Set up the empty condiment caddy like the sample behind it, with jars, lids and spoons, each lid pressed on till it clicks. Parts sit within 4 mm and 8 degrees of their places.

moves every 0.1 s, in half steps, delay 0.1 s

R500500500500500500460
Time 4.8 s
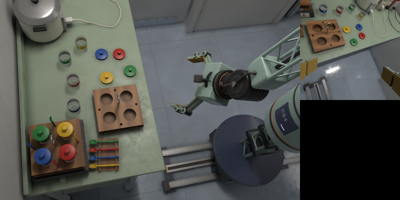C566 R562746376466584542531468589176e639567350

R495504495500500500460
R486510487500502500460
R468520471500516506460
R449532453500538515460
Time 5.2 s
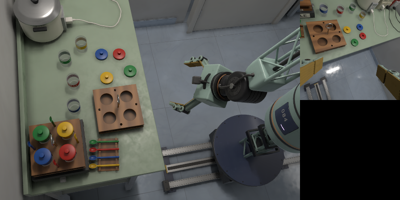C566 R559747373466584543536469588139e636570348

R434542439500554523460
R429546434499562527460
R431544435500564531460
R431544435498564533460
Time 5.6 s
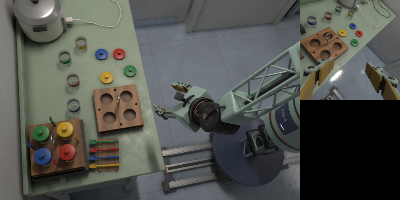C566 R545756360474579556574479564081e619585331

R431544435499562535460
R434542439497562538460
R437542440497562538472
R437540442497562536500
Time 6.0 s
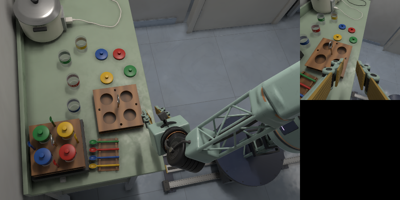C566 R532765347484574565597501523025e605603318

R436540444495562536500
R438540444495560536500
R440540445495560536500
R438542446493562535500
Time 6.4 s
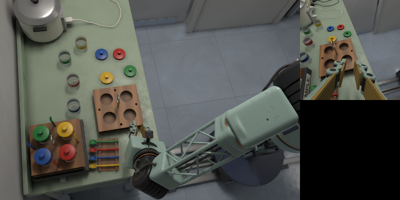C566 R520773335497574567594525477024e593622310

R438542446492564533500
R439540448492564533500
R438542446492562531500
R438542446492564531500
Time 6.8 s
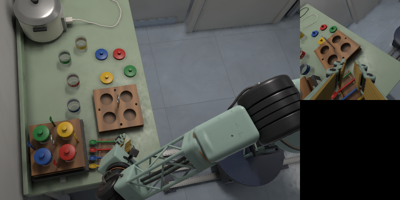C566 R508782323512578562565541436024e582642308

R438544446491564529500
R439546448490564525500
R441546457489560521500
R448550468490552517500
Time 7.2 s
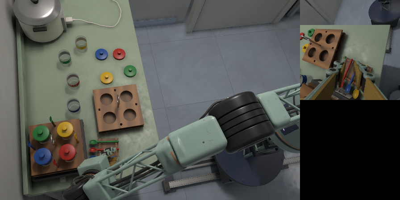C566 R497790312523583551527545415024e575659308

R466544482493534512500
R483532498
R494516508499502504500
hold
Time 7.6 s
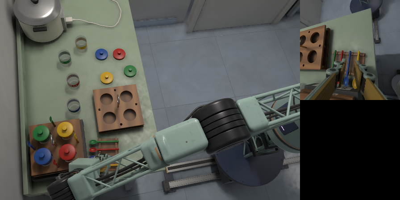C566 R491797309528586543505543410024e569676311

hold
hold
hold
hold
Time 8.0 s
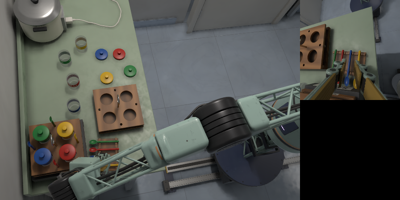C566 R491798310527586543505543410024e569675311

R498516509498500501490
R497532519
R498544523
R499540519
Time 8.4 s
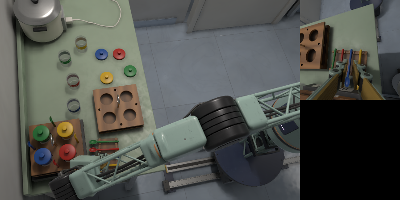C566 R491802312527587542505542409014e568676312

R500530515
R499520511
R499508504
hold
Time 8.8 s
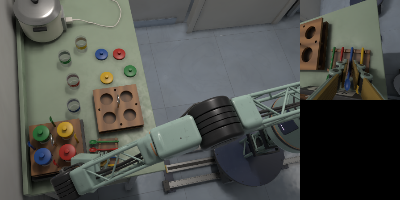C566 R491808315527587542505542409014e567680314

hold
hold
hold
hold
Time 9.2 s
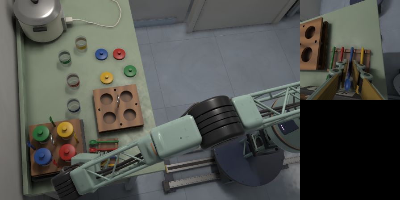C566 R491808315527587542505542409014e567679314

hold
R500500500500500500493
hold
hold
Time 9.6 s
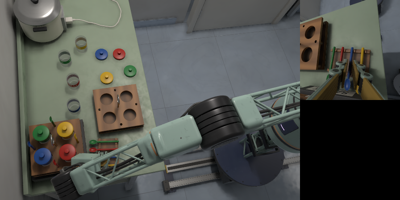C566 R491808315527587542505542409007e567679314

hold
R500496500
R503488495500500500497
R509480496496500501500
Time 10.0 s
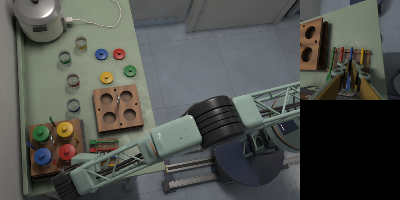C566 R491807315527587542505542409007e567678314

R525480500486500502500
R540482510475502507500
R544484518466506511500
R542484520463508516500
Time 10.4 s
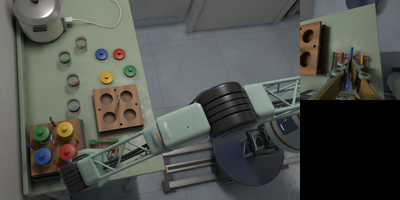C566 R497804316523593529503529404006e571658320

R535484524464512520500
R530482529466516521500
R524476535469518525500
R514476538472518526500
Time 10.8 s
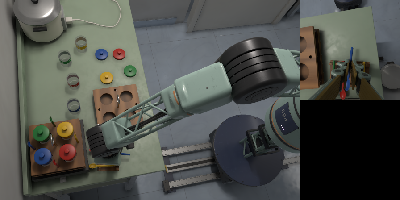C566 R503801321511599509493509401006e576638331

R506474538477520529500
R498476540483520529500
R496476538487520530500
R492474539490520534500
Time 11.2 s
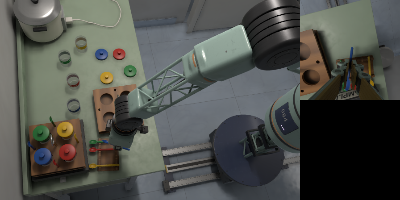C566 R504796329487599493478490403006e585617346

R490476540494520534500
R488478540498520533500
R485478537503520534500
R483480538507518533500
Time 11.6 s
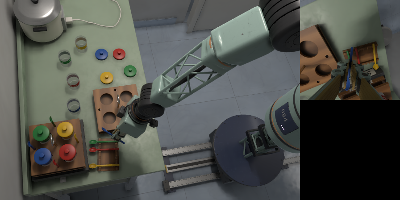C566 R501790338462592494467481407006e590609350

R485482539511516534500
R487488545515516533500
R481486540519516532500
R480488536521516532500
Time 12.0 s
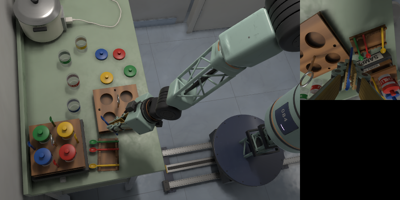C566 R497786346442581506462480410006e591609348

R479490537523516531500
R480494534525516531500
R479496532528514528500
R479502532530514527500
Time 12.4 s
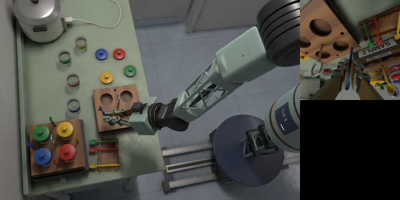C566 R494785353429568521458484411006e588613343

R477502531530514527500
R478506528530516527500
R478510526530516527500
R479514524530514527500
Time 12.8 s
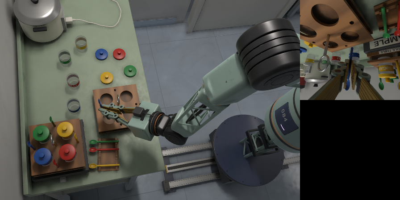C566 R489785361422546542450494413006e580630332

R479520522527512524500
R484524519521510517500
R489524507513506511500
R494518500
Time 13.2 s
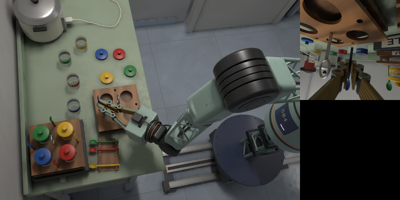C566 R487789366420530552445500417006e573646327

R497510497
hold
hold
hold
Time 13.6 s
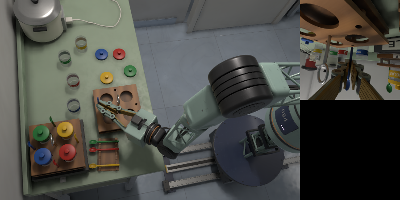C566 R486790366420529553445500417006e572649326

R499502498
R499506498
R501510498
R501512498
R499510498
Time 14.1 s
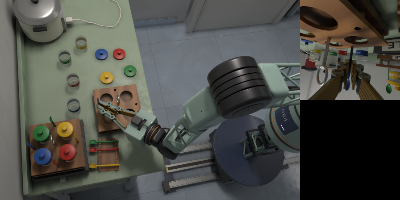C566 R486791365420529553445500417006e572650326

R500512500
R500512500
R500512500
R500512500
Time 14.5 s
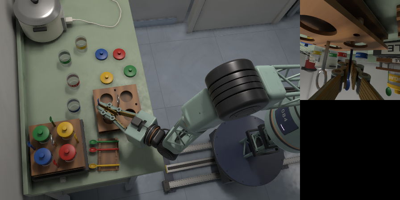C566 R486794365420529553445500417006e571653325

R500512500
R500512500
R500512500
R500512500
